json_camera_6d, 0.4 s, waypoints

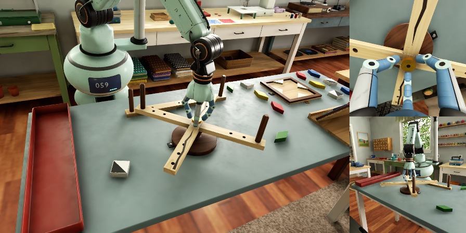R 77 7 847, -7 81 58, 78 41 -48, 40, tips 0 -28 146, 25 14 146, -24 14 146. Base. Camera 1371, 6 -81 -58
{"arm": {"position": [0.077, 0.007, 0.847], "rotation": [0.627, -0.416, 0.659, 0.776, 0.407, -0.482], "gripper": 0.040, "thumb": [0.000, -0.028, 0.146], "index": [0.025, 0.014, 0.146], "middle": [-0.024, 0.014, 0.146]}, "base": [0.000, 0.000, 0.000]}

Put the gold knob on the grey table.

{"arm": {"position": [0.078, 0.007, 0.847], "rotation": [0.996, 0.023, 0.090, 0.060, 0.583, -0.811], "gripper": 0.039, "thumb": [0.000, -0.028, 0.146], "index": [0.024, 0.014, 0.146], "middle": [-0.025, 0.013, 0.146]}, "base": [-0.001, 0.000, 0.000]}
